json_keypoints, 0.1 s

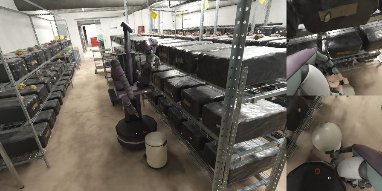R 358 -68 665, -65 35 -67, 74 10 -67, 0, tips 35 89 106, 29 117 140, 5 32 68, -8 30 61, -21 31 56. L 489 153 1169, 42 -21 -88, 16 -94 30, 41, tips 15 -12 139, 21 -68 140, 4 -69 141, -13 -63 136, -27 -65 121. Camera 1925 -391 1547, -89 24 -39, 30 95 -8
{"right": {"points": [436.1, -110.1, 745.7, 350.2, -69.1, 672.0, 365.0, -67.0, 658.7], "thumb": [34.7, 88.9, 105.5], "index": [29.3, 117.4, 140.1], "middle": [5.4, 31.6, 67.5], "ring": [-8.4, 29.6, 61.5], "little": [-21.2, 30.6, 55.9]}, "left": {"points": [438.3, 177.7, 1274.6, 493.8, 123.7, 1177.9, 483.8, 181.5, 1159.5], "thumb": [15.0, -12.0, 139.2], "index": [20.9, -67.5, 140.5], "middle": [3.9, -69.4, 141.2], "ring": [-12.9, -63.0, 136.4], "little": [-27.5, -64.5, 120.6]}}

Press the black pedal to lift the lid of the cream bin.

{"right": {"points": [436.1, -109.8, 716.6, 350.3, -68.7, 642.8, 365.1, -66.7, 629.4], "thumb": [34.8, 89.5, 105.4], "index": [29.2, 117.5, 140.3], "middle": [5.5, 31.3, 67.9], "ring": [-8.4, 29.6, 61.4], "little": [-21.5, 30.3, 56.4]}, "left": {"points": [438.2, 178.1, 1245.8, 492.5, 131.2, 1146.8, 484.9, 174.9, 1132.9], "thumb": [14.9, -19.4, 138.3], "index": [21.1, -62.5, 139.2], "middle": [4.6, -64.9, 140.0], "ring": [-12.8, -61.9, 136.1], "little": [-27.5, -65.1, 120.6]}}
